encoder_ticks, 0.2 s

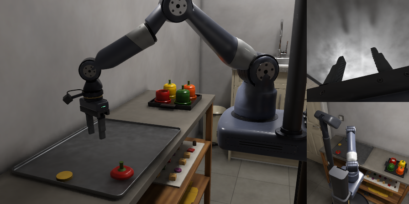R joints -31 58 60 0 62 -36, 554 295 80, -1 -1 -100, 92 -39 0, 58. Torso joints 580. Base. Camera -5 1082 461, 38 -88 -28, -92 -39 -3
1697,2713,2732,2047,2752,1640,58,580,0,0,2048

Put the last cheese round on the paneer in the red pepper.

1648,2771,2632,2046,2794,1631,58,580,0,0,2048
